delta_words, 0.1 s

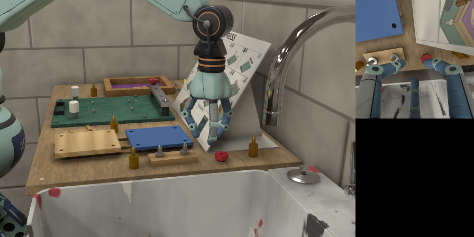R 73 324 896, -1 100 0, 91 1 -42, 44, tips 0 -30 147, 26 14 146, -26 16 146. Base. Camera 391, 0 30 95, 100 -1 0

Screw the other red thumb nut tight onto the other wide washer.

R right 23 down 17 near 7 ccw 7 close 1t500500500i500501500m500500500
